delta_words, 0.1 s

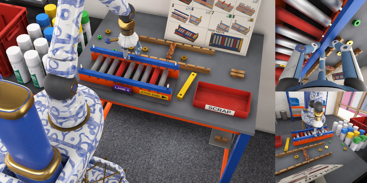R -46 996 1097, 2 100 7, 30 -7 95, 25, tips 0 -10 145, 19 17 148, -19 16 149. Base. Camera 1077, -1 75 66, 100 1 0

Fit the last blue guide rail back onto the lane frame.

R down 5 tipaway 0 close 4t500535472i488470488m513469488 B500500500
